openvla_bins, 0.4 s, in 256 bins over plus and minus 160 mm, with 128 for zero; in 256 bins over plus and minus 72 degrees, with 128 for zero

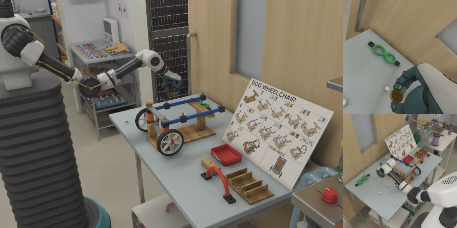R 7 -104 1632, 5 90 43, 88 -24 41, 20, tips 15 27 124, 25 63 126, 6 62 125, -10 43 56, -22 42 51. Base. Camera 734, -5 -91 -42

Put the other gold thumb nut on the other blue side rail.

120 114 59 128 107 119 13 128 128 127 128 128 128 128 128 128 128 128 128 128 128 128 128 128 128
